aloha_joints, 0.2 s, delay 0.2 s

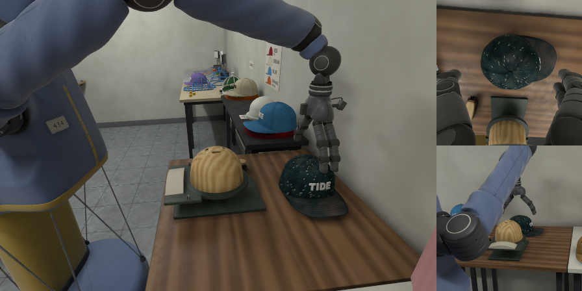R joints 121 6 -133 66 -66 43 -132, 958 -50 137, 0 0 -100, 17 -99 0, 152, tips 0 -106 168, 15 105 169, -15 105 169. Torso joints 487. Base. Camera 722 -715 469, -7 90 -42, 100 7 -3
[2.104, 0.101, -2.325, 1.153, -1.145, 0.751, -2.300, 1.00, 0.000, -0.106, 0.168, 0.015, 0.105, 0.169, -0.015, 0.105, 0.169, 0.487, 0.000, 0.000, 0.000]

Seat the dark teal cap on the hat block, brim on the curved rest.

[2.048, 0.124, -2.277, 1.151, -1.169, 0.682, -2.268, 1.00, 0.000, -0.106, 0.168, 0.015, 0.105, 0.169, -0.015, 0.105, 0.169, 0.487, 0.000, 0.000, -0.001]
